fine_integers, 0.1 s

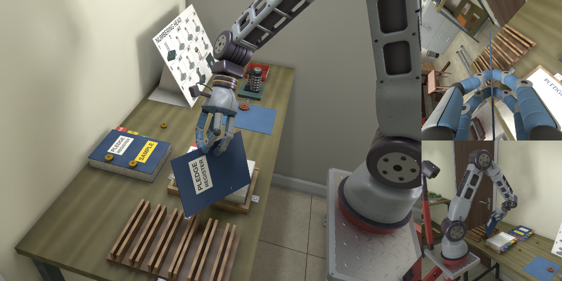R 686 50 216, 1 68 -73, 70 -53 -48, 0, tips 18 -6 145, 18 6 146, -18 7 145, -18 -5 146. Base. Camera 548 630 747, 18 -74 -65, -96 -27 5
68623,4980,21600,-22490,-9134,-3686,0,1817,-610,14546,1842,585,14589,-1842,661,14513,-1842,-541,14553,0,0,0

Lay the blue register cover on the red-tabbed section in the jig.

68485,2379,20380,-22401,-6397,-3451,0,1824,2421,12407,1842,-3738,11045,-1842,-3411,11339,-1842,3590,11283,-1,-8,-3
